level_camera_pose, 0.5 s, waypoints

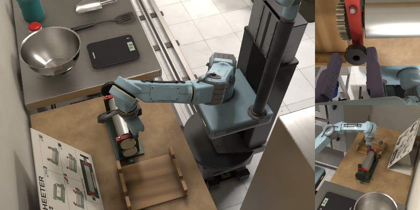R -122 1039 714, 0 100 0, -48 0 88, 37. Camera 1197, -2 79 61, 100 2 0
R470760428500600500452500588037

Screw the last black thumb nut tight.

R479739431500600499452500588072
